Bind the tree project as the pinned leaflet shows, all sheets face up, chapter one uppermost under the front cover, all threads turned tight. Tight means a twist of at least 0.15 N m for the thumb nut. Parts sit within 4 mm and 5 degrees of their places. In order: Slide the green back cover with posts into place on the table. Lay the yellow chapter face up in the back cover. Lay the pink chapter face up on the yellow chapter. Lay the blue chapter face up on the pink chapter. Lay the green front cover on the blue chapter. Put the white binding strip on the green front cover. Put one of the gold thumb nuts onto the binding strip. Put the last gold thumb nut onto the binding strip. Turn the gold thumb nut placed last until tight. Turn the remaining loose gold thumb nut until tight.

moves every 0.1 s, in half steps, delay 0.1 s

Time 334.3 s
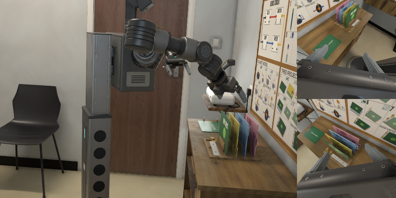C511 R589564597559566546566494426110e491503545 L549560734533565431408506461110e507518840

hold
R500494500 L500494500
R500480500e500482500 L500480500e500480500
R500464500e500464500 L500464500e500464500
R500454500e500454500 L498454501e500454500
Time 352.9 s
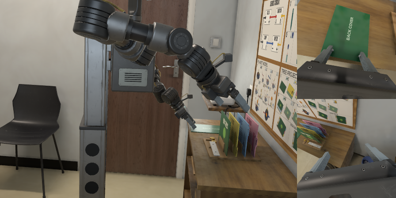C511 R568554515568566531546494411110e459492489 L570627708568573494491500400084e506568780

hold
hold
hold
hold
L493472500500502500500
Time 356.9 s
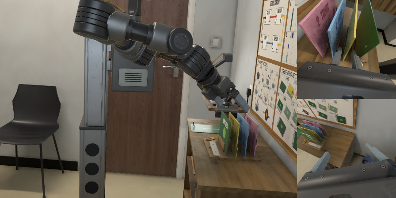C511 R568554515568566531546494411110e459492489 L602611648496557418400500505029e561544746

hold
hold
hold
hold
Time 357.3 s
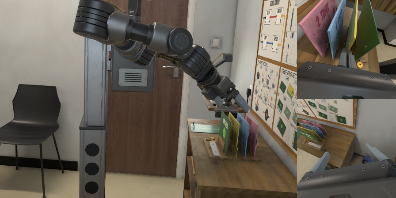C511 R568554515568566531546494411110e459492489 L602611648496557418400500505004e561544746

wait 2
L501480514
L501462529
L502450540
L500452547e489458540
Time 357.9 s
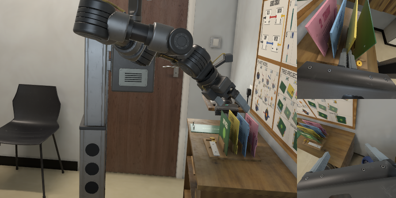C511 R568554515568567531546494411110e459492489 L602608651496558418400500505004e561542749

L501454559e483458545
L502458570
L504470566
L502482553
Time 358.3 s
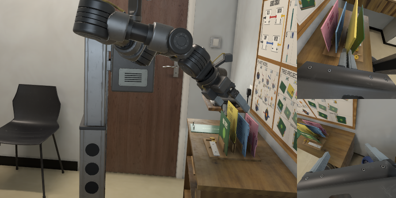C511 R568554515568566531546494411110e459492489 L602598662496558418400500505004e558534757

L501490529
L500496510
hold
hold
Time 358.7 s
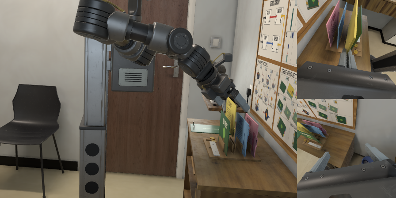C511 R568554515568566531546494411110e459492489 L603596670496557418400500505004e555532761

hold
L503500555
L504500608
L506498641
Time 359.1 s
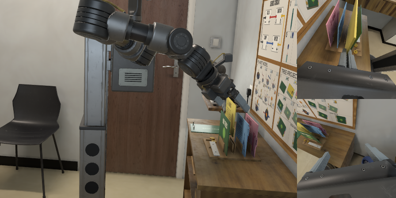C511 R568554515568566531546494411110e459492489 L603596672496558418400500505004e554531762

L503498636497500502500
L495500630491492509500
L487502611486484518500
L475504570478474528500
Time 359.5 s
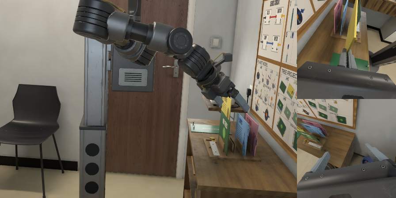C511 R568554516568566531546494411110e459492489 L603596699496555417400498503004e546528772

L465504530470466537500
L460504509468462541500
L460504507468462541500
L462506505467464539500
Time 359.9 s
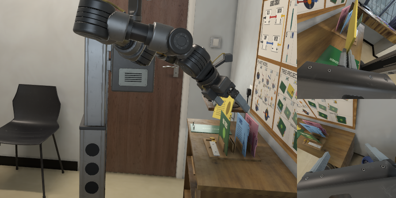C511 R568554515568566531546494411110e459492489 L597597709504540408405473484004e533536781

L462508503465464540500
L464510501465462540500
L463512500467462539500
L462514498467462539500
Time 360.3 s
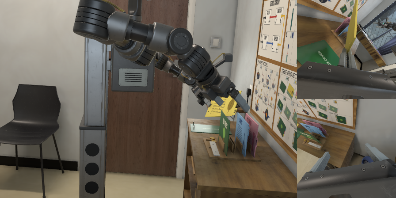C511 R568554515568566531546494411110e459492489 L590599710520522405423443471004e517548786

L462518495465462540500
L463522493465462540500
L464524491467464539500
L464524491468464541500
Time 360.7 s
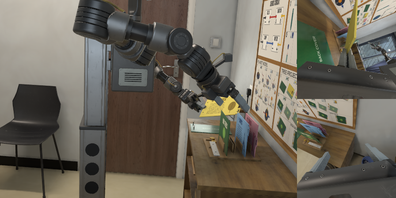C511 R568554515568566531546494411110e459492489 L582602709541509409452418470004e501556788

L464524491468464541500e448522496
L461528491466462542500e451524494
L461530491467462539500
L464538491469466535500
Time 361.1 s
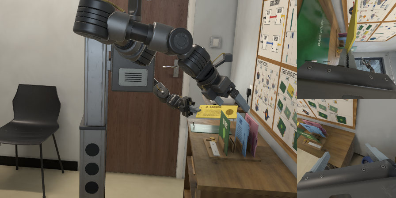C511 R568554515568566531546494411110e459492489 L575607708562505422485403482004e489560787

L468542494474470532500
L480544497483482520500
L492538499493492508500
L500528500
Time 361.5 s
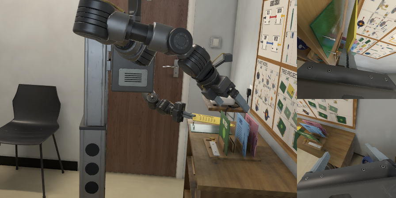C511 R568554515568566531546494411110e459492489 L569615706576507435509400499004e482567784

L502518499
L500508500
hold
hold
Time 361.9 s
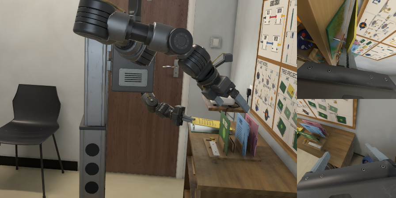C511 R568554515568567531546494411110e459492489 L569620706576507435510400500004e482570782

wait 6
L500500500502500499500
L500504503
L500508503502500499500
L498510501
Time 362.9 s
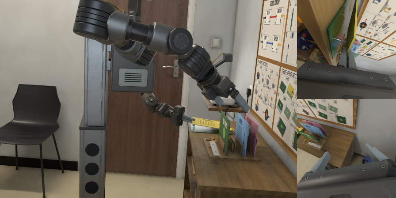C511 R568554515568566531546494411110e459492489 L569620707576508435509400499004e481570782

L500510500
L500508500
L500508500
L500510500
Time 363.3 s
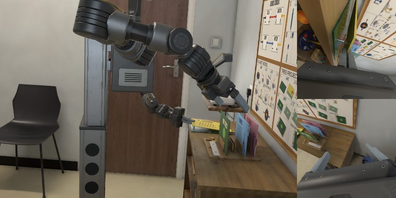C511 R568554515568566531546494411110e459492489 L569622707576508435509400499004e482571781

L500510500
hold
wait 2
L500498500500500500510
hold
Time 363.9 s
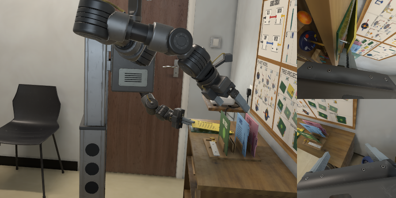C511 R568554515568566531546494411110e459492489 L569624707576508435509400499004e482572781

L500498500
hold
hold
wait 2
L500498500502498516500
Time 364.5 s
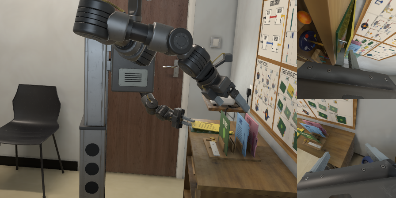C511 R568554515568566531546494411110e459492489 L569623707576508435509400499014e482572781

L500496500502498530500
L497494502504500539500
L491496501504500536500
L486496501503500525500
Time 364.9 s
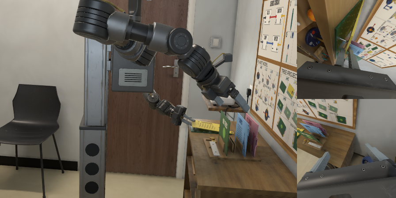C511 R568554515568566531546494411110e459492489 L568623707573525436530405497014e483566785

L481496501
L474496504500502503500
L470498502
L476500500
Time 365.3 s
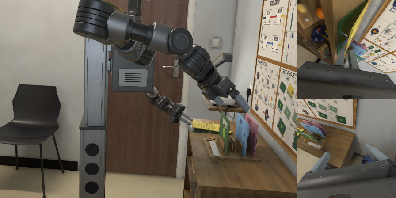C511 R568554515568566531546494411110e459492489 L564622707571531436537407496014e482561788

L484500502
L493500500
hold
hold
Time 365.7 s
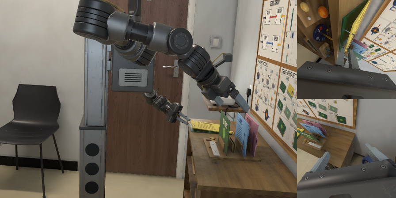C511 R568554515568566531546494411110e459492489 L561622707571531436537407496014e480560788

hold
L503492500497500480500
L503486500496500461500
L500486500497500458500
L503488500498498467500
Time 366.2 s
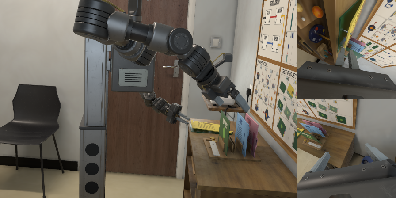C511 R568554515568566531546494411110e459492489 L562621707574521436525403497014e479563786

L517492500497498480500
L530498498
L534502500
L527506500
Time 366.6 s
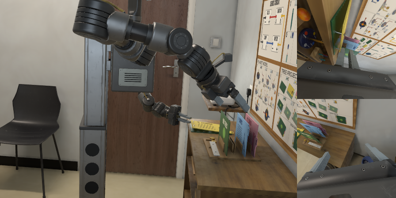C511 R568554515568566531546494411110e459492489 L565619707576507436509400499014e479568783

L516506501
L506506498
L504506495
L505502494
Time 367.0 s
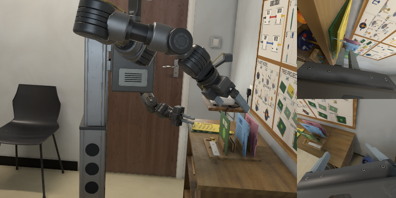C511 R568554515568566531546494411110e459492489 L568620707576507436509400499014e481570782

L502500499
L496498505
L494498505
L496494501
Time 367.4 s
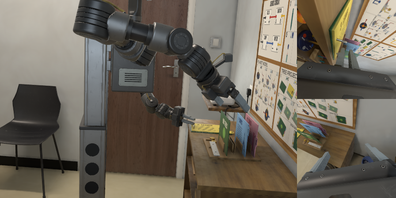C511 R568554515568567531546494411110e459492489 L569621707576508436509400499014e481571782

hold
hold
hold
L499470496504504512500
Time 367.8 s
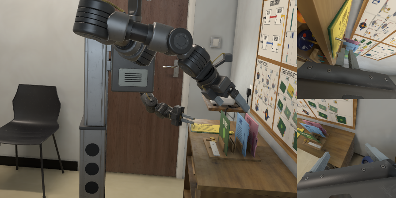C511 R568554515568566531546494411110e459492489 L568620707576508436509400499014e480570782

L500442490510510520503
L518440477518520501500
L539464462525530477506e552484507
L554476456527538463500
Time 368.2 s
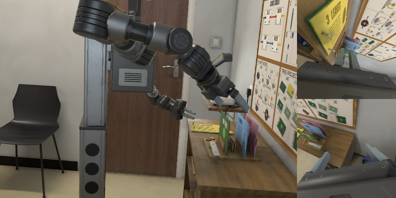C511 R568554515568566531546494411110e459492489 L569612705571517432515401492017e483561787

L557478456528540460503
L554478456528538460500
L554478456529538459503
L556480454529538459500
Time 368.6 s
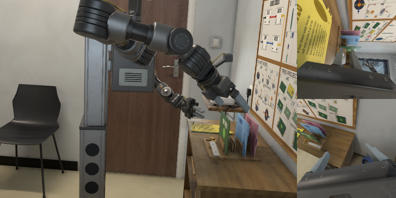C511 R568554515568567531546494411110e459492489 L580607695556514418483405473023e497563785

L556484454528538460500
L555486453528540460500
L555490453529540459500
L554492451529538459500
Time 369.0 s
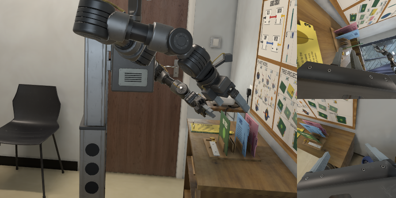C511 R568554515568567531546494411110e459492489 L591604686536517408449421465026e515563779

L554496448528538460503
L554500448529538462500
L556502447531538460500
L556504447529536459500
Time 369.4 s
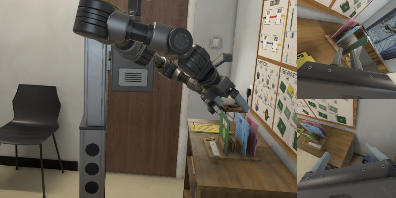C511 R568554515568567530546493411110e459492489 L602603676517528405421447470029e536557769

L554504446529538459500
L554504446529538459500
L554504448529538462500
L548506457525532467500
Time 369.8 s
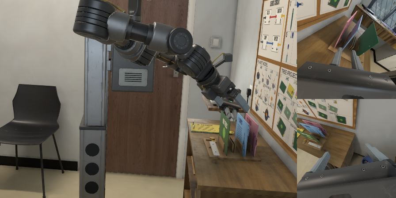C511 R568554515568567530546493411110e459492489 L613604665503543410403478487029e556547754

L540502466520524473500
L525502480513516481500
L515500487509510489500
L506502495504504495500
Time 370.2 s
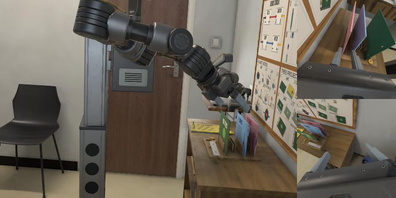C511 R568554515568567531546494411110e459492489 L621604657496555417400498503029e567538739

hold
hold
hold
hold
L498512484
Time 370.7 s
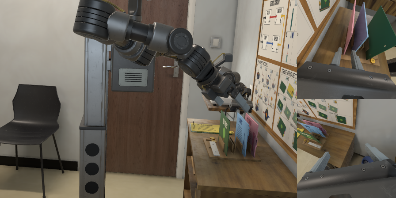C511 R568554515568566531546494411110e459492489 L622605657496557418400500505029e568537737

L498524467
L498530460
L500524466
L498520474
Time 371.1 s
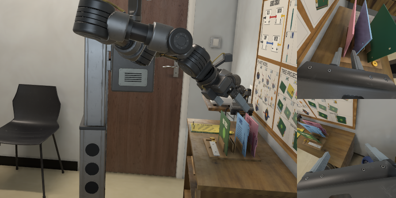C511 R568554515568566531546494411110e459492489 L622608652496557418400500505029e569540732

L497512482
L499506491
hold
hold
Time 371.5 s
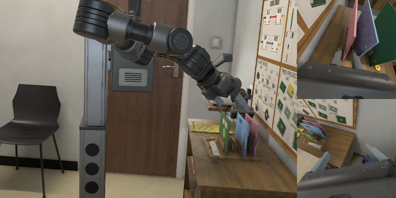C511 R568554515568566531546494411110e459492489 L622611647496557418400500505029e569542729

L500500500500500500472
hold
hold
hold
hold
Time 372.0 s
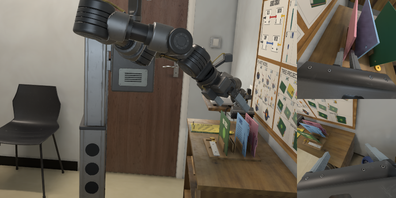C511 R568554515568566531546494411110e459492489 L622611647496557418400500505012e569542729

hold
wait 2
L501482514
L500462530
L502448543
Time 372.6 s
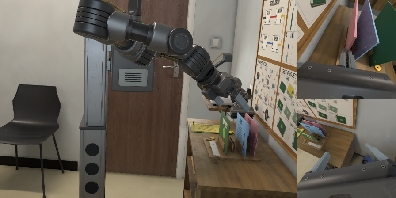C511 R568554515568566531546494411110e459492489 L622611648496557418400500505004e569542730

L500450547
L501454559
L502458568500500500500
L503468565
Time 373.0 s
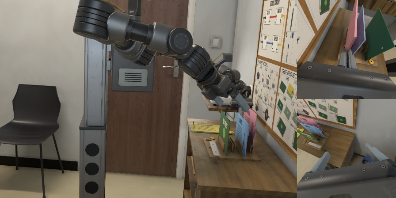C511 R568554515568566531546494411110e459492489 L622601658496557418400500505004e567535739

L502480553
L500492530
L501496512
hold
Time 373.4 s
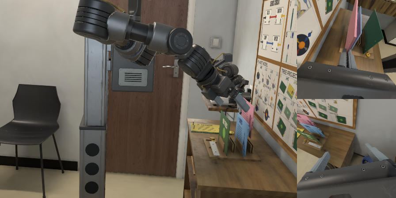C511 R568554515568566531546494411110e459492489 L622596669496557418400500505004e565531746

hold
hold
L502500550
L501500600
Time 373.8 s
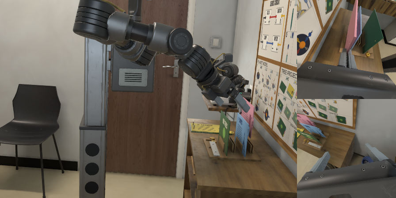C511 R568554515568566531546494411110e459492489 L623596669496558418400500505004e565531745

L501498633497496502500
L493498624492494506500
L476502596484484519500
L456504562475472530500
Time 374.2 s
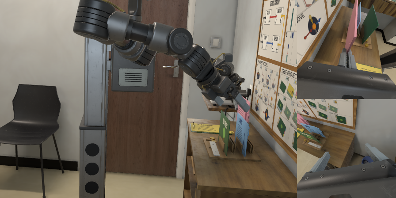C511 R568554516568566531546494411110e459492489 L623596691497556417400499503004e561529754

L444504536470466537500
L442502525467464536500
L443504517467466536500
L445504516467466539500
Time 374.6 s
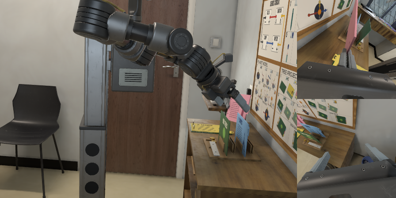C511 R568554515568566531546494411110e459492489 L613597700505540408405474484004e547539769

L445506513467466539500
L445508513468464538500
L444510511467464536500
L444512511467464536500
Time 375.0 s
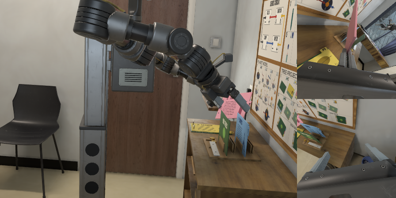C511 R568554515568566531546494411110e459492489 L602598703520522405422445471004e527552779

L444516508467466536500
L448518506467466536500
L448520503467466536500
L445522503468464538500
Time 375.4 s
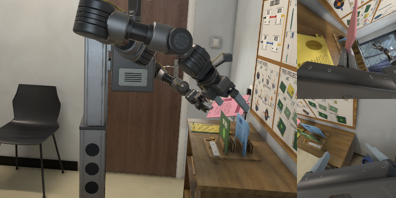C511 R568554515568566531546494411110e459492489 L591601705540509409447421469004e506561784

L445524503468464538500
L445524503467466536500
L445526503467466536500
L445528503469466535500
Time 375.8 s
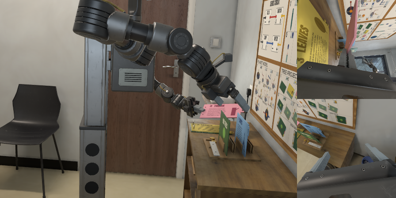C511 R568554515568566531546494411110e459492489 L580606706560504420478405479004e488566784

L450536502472468533500
L457542502476474528500
L474542502485484516500
L490538500
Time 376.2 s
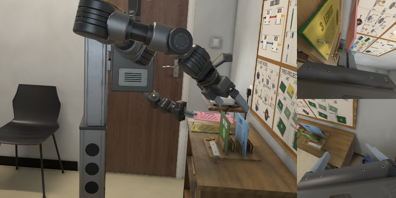C511 R568554515568566531546494411110e459492489 L570613707575506434505400497004e476570782

L500528500
L502516499
L500506500
hold
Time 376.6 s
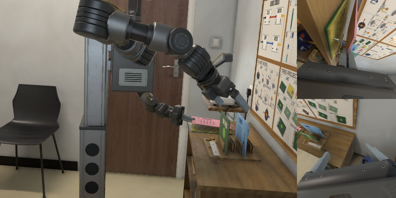C511 R568554515568567531546494411110e459492489 L569619707577506436507400500004e474573779

hold
L500500500
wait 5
L500502500
L500504500
